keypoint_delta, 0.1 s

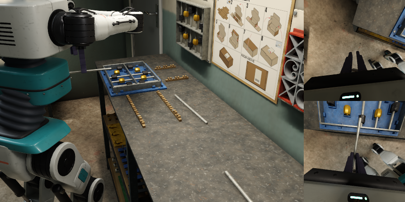R -340 478 1356, 1 100 -1, 24 -1 -97, 9. L -452 470 1637, -1 100 0, 70 0 -71, 17. Base. Camera 552, -1 43 90, 100 2 0

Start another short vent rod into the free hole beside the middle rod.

R466516524501500495499501513 L500500500 B500500500
